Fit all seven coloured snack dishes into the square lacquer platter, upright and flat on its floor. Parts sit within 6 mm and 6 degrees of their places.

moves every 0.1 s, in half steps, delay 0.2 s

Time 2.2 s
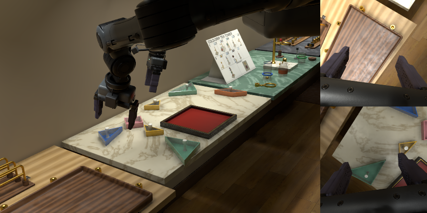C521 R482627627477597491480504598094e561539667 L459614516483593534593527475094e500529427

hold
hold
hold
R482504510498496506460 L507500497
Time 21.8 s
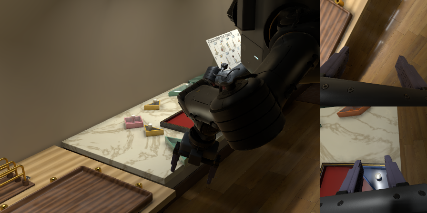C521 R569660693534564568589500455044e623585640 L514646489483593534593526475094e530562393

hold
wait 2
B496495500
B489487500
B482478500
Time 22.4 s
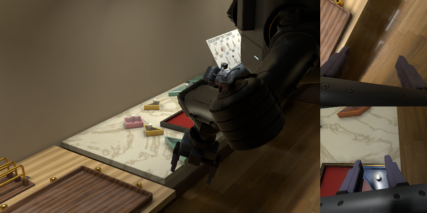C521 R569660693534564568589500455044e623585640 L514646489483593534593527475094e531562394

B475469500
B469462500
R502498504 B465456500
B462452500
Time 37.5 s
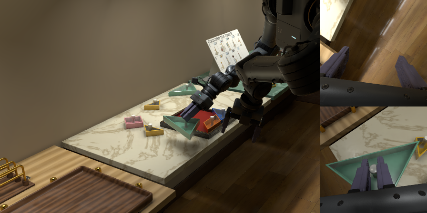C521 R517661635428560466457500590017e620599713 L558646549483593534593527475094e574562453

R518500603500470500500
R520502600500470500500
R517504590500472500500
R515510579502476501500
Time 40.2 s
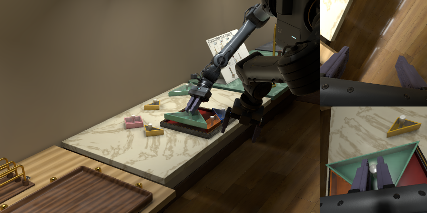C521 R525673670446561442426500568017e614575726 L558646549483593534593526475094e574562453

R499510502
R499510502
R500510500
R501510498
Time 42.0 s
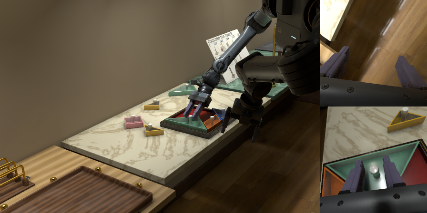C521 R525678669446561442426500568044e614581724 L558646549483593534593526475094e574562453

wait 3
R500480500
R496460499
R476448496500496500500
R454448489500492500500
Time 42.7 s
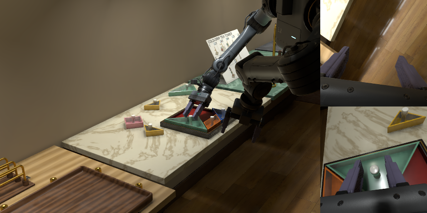C521 R524674669446561442426500568044e614577725 L558646549483593534593526475094e574562453

R432460484499488502500
R418478482499486502500
R412492480500486500500
R411500479500486500500
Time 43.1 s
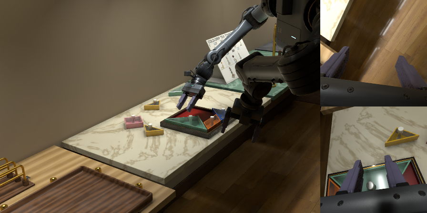C521 R513666667450560438422499562044e607580724 L558646549483593534593526475094e574562453

R412512480500486500500
R415520480500486500500
R421524481500486500500
R432524484500488500500
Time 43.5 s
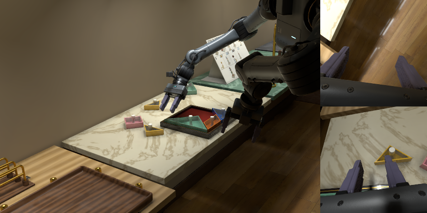C521 R492668662458560432415500553044e589592714 L558646549483593534593527475094e574562453

R447522489500492500500
R464518493500496500500
R482510498
hold
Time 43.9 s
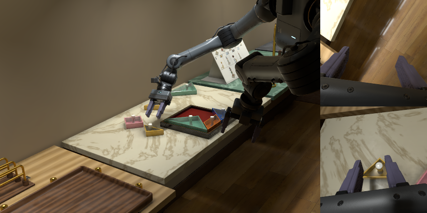C521 R480673660463560429412500547044e572594703 L558646549483593534593527475094e574562453

hold
hold
R497512493
R494524487e482502488
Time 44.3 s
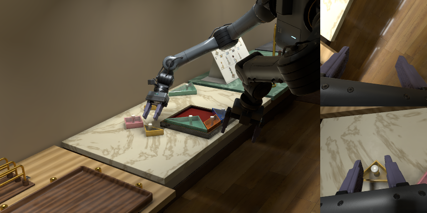C521 R479673659463560429411500546044e571594703 L558646549483593534593526475094e574562453

R495532485500498500500e478498486
R494530491500500500460e481500485
R498524496500500500460
R501516498500500500460
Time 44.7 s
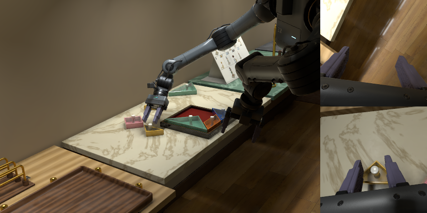C521 R478679657463560429411500546044e567594699 L558646549483593534593526475094e574562453

R498508499
R500504500502500501463
R500500500
hold
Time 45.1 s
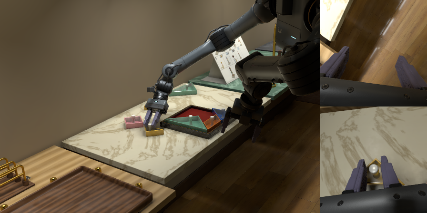C521 R478682657463560429411500546017e567595698 L558646549483593534593526475094e574562453

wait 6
R502502501
hold
hold
R502478501
R503454502500500500500
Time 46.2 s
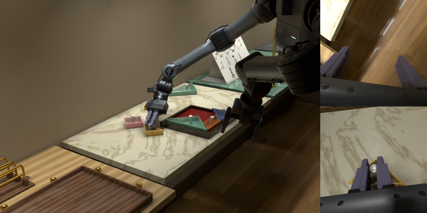C521 R478682657463560429411500546017e567595698 L558646549483593534593527475094e574562453

R507430504500506500500
R516422505500514500500
R530436513500522500500
R541458518497530501500
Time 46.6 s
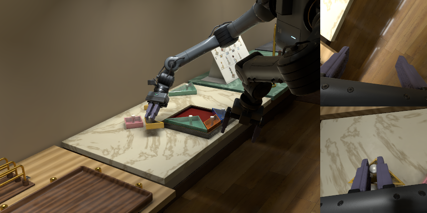C521 R480669658459561432414499551017e576591708 L558646549483593534593527475094e574562453

R547472516497536501500
R547482516499536502500
R546488518499536502500
R546494518499536502500
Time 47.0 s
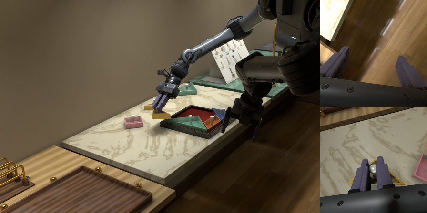C521 R490662662443560444429500571017e594585719 L558646549483593534593526475094e574562453

R547498519500536500500
R547498519500534500500
R547498519500534500500
R549500520500536500500
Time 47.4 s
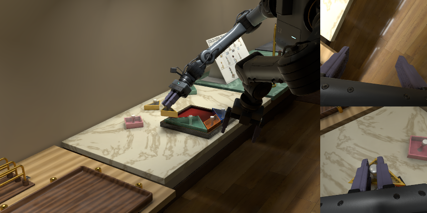C521 R501661666429560463454500589017e605578724 L558646549483593534593526475094e574562453

R551502521500536500500
R549500520499536502500
R549500520499536502500
R551500521500536500500
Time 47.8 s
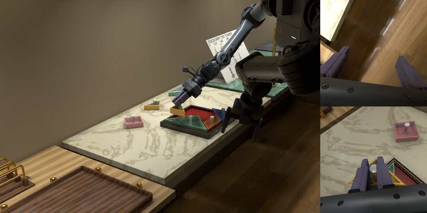C521 R511661670422560481476500597017e610574726 L558646549483593534593526475094e574562453

R551500521502536501500
R551500521502536501500
R552500523500536500500e539534485
R551500521500536500500
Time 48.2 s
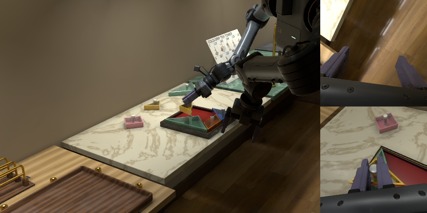C521 R524661675420560506507500600017e615577726 L558646549483593534593526475094e574562453

R551502521500536500500
R553504521502536501500
R550506519502534501500
R544514517500530500500
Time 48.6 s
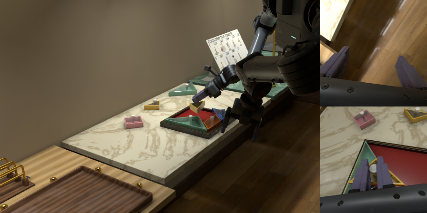C521 R536661680425560527534500594017e625586720 L558646549483593534593526475094e574562453

R530526513500522500500
R519534508502514501500
R508532503
R502524501
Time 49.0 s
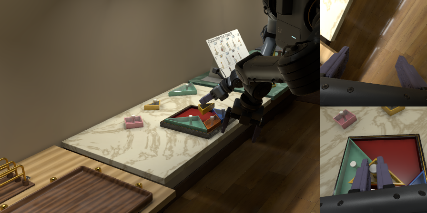C521 R542666682429560537547499589017e632596712 L558646549483593534593526475094e574562453

R499512502
hold
hold
hold
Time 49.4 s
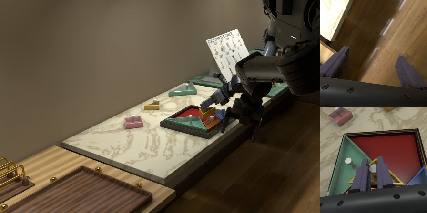C521 R542670683429560538547499588017e632598711 L558646549483593534593526475094e574562453

hold
R500504500
R500508500
R498510499
R498510499
R500510500
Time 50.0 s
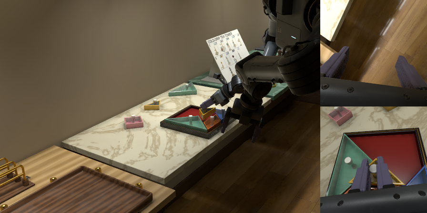C521 R542671683429560538547499588017e632599711 L558646549483593534593526475094e574562453

R502510501
R501510498
R501510498
R501512498
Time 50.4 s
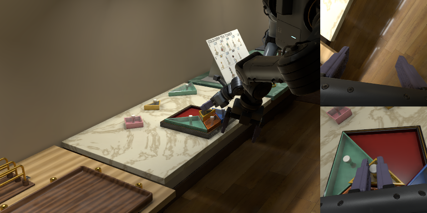C521 R542673683429560538547499588017e632600710 L558646549483593534593526475094e574562453

R501512498
R501510498
R501510498
R501510498
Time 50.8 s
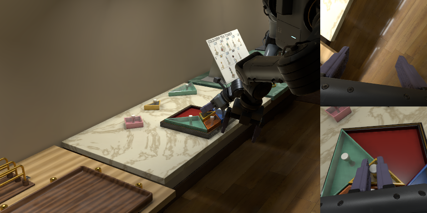C521 R542676682429560538547499588017e633601709 L558646549483593534593526475094e574562453

R500510500
R500510500
R500508500
hold
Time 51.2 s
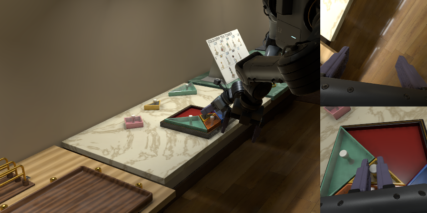C521 R542678682429560538547499588017e633602708 L558646549483593534593526475094e574562453

hold
R500500500500500500500
hold
hold
hold
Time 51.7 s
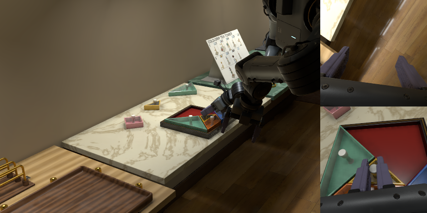C521 R542679682429560538547500588017e633602708 L558646549483593534593526475094e574562453

R498500499500500500527
hold
hold
hold
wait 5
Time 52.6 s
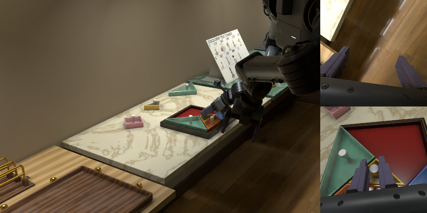C521 R542679682429560538547500588044e633602707 L558646549483593534593526475094e574562453

hold
R500476500
R493454500
R463446505
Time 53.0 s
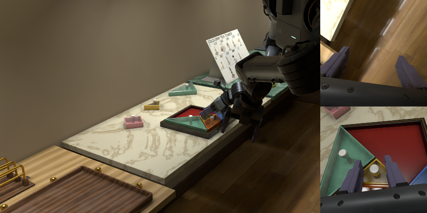C521 R542677682429560538547500588044e633601708 L558646549483593534593526475094e574562453

R432452505
R406466505
R393482506
R390490507
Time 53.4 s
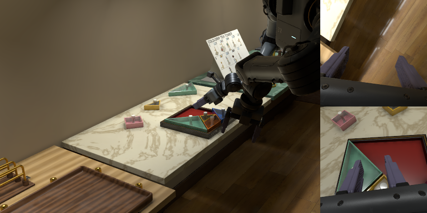C521 R529667683429560538547500588044e626601710 L558646549483593534593527475094e574562453

R390494507
R390500507500498500500
R390504507
R392508508
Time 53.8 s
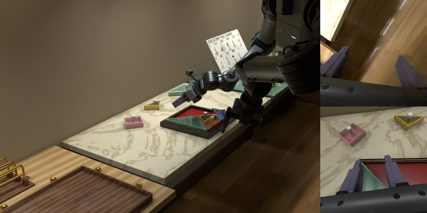C521 R502666685429559538547500588044e615606707 L558646549483593534593527475094e574562453

R392510508
R390516507e433532449
R393520506e429528444
R402522503499498502500e427518447
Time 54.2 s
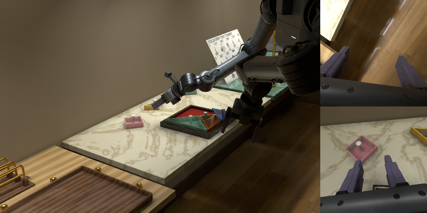C521 R480668687429559538547500588044e600613697 L558646549483593534593527475094e574562453

R416520504e433508453
R435518505
R455514504
R477510502
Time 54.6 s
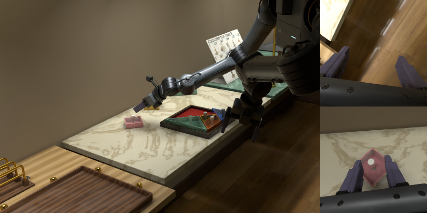C521 R461672688428559537546500589044e585615687 L558646549483593534593527475094e574562453

hold
hold
hold
R493512503
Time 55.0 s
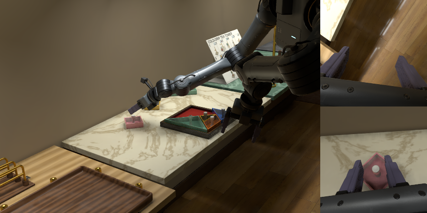C521 R459674688428559537546500589044e583615685 L558646549483593534593526475094e574562453

R487524506
R487530506
R492530504500500500460
R496524502502500501460
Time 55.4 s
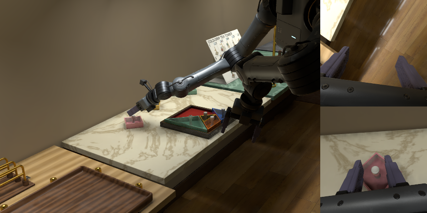C521 R456679689428559537546500589044e580615683 L558646549483593534593527475094e574562453

R500516500502500501460
R500508500
hold
R500500500500500500471
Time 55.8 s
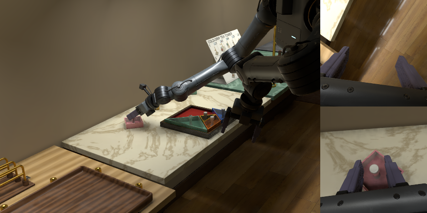C521 R456682689428558537546500589029e578616681 L558646549483593534593526475094e574562453

hold
hold
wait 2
R500476500
R502450501
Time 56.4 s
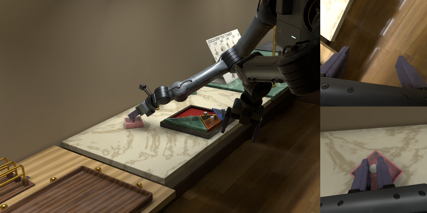C521 R456682689428559537546500589017e578616681 L558646549483593534593526475094e574562453

R509426504
R528418504e542494545
R559430508500502500500
R590454512
